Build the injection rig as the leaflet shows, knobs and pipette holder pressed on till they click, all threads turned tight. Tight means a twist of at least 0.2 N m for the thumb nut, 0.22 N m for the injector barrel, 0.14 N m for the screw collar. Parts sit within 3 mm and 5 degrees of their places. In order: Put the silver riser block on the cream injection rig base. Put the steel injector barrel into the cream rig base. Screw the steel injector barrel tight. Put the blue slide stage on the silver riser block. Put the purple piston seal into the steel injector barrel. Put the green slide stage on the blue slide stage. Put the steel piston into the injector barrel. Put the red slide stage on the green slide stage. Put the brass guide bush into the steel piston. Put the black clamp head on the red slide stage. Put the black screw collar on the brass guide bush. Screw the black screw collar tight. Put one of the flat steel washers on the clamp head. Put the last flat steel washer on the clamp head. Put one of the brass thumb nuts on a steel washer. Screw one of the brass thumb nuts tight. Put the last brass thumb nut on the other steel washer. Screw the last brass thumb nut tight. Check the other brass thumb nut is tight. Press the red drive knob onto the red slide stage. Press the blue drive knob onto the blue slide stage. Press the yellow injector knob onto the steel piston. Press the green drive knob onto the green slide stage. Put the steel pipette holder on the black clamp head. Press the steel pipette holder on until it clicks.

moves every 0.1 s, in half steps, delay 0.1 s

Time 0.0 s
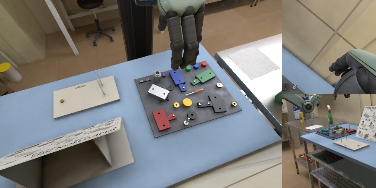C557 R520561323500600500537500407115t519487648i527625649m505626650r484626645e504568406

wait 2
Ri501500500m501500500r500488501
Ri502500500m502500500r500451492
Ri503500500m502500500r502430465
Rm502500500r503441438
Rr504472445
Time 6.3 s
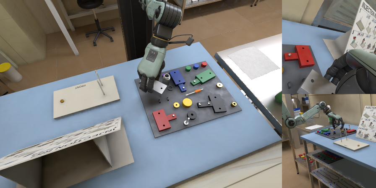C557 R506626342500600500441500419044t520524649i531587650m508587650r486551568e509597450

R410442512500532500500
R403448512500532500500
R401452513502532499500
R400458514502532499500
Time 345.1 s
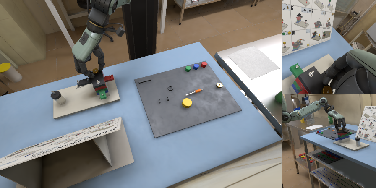C557 R448618352500600501429500430029t519532649i531580650m508580650r486548579e482579460

R498500501497442499500
R498502501499442498500
R498500501499442498500
R497500499500444500500
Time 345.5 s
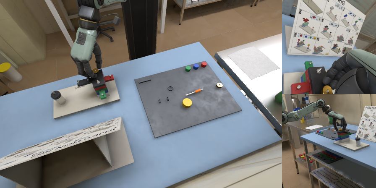C557 R448618353500600500468500405029t519532649i531580650m508580650r486548579e481579462

R498500501500444500500
R500500500499442498500
R499500498499438498500
R497500499500434500500
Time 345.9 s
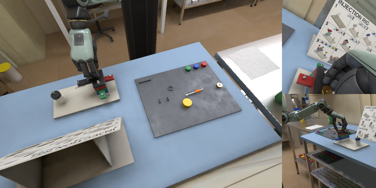C557 R448618353500600500512500401028t519532649i531580650m508580650r486548579e477579456

R497500499500430500500
R498500501502426499500
R498500501502420499500
R499500498502416499500
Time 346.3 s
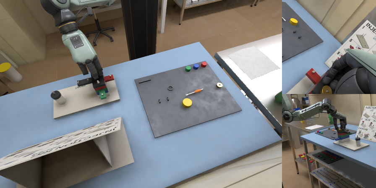C557 R448618353499600499563500423028t519532649i531580650m508580650r486548579e468575444

R499500498504414498500
R499498498504420498500
R500498500502452499500
R501498502502484499500
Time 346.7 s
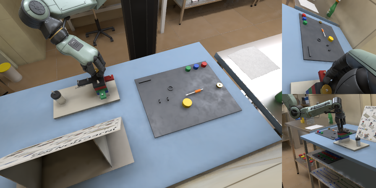C557 R448618352500600499596500472028t519532649i531580650m508580650r486548579e460568430

hold
hold
hold
Rt500501500i500499500
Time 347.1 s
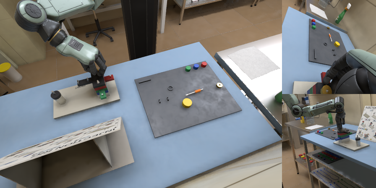C557 R448618353500600500597500475028t519532649i531580650m508580650r486548579e460568429

Rt500505500i500495500m500497500
Rt500506500i500494500m500496500
Rt500505500i500494500m500495500
Rt500505499i500498499m500495500
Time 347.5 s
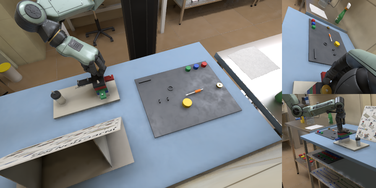C557 R448618353500600500597500475021t519536649i531576651m508577650r486548579e460568429

Rt500500499m500495500
Rm500499500
Rt501508498i499494499m500498499r500500499
Rt501514497i499492499m500497498r500500496
